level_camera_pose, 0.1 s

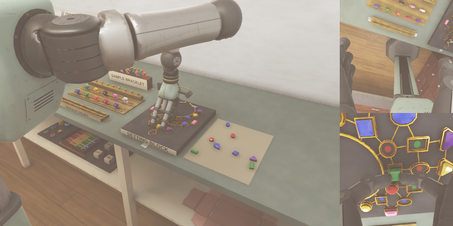R -7 548 872, -3 100 -5, -53 -5 -85, 11, tips 0 -16 129, 23 91 138, 0 12 130, -23 89 139. L -375 94 1039, 0 100 0, 94 0 -33, 126, tips 0 76 145, 23 -74 147, 0 -74 147, -23 -74 147. Base. Camera 589, -1 53 85, 100 1 0
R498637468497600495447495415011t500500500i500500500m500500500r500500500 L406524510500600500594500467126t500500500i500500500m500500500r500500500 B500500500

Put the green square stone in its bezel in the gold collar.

R498638468497600496448495415000t500502499i500503497m500497499 L406523510500600500594500467126
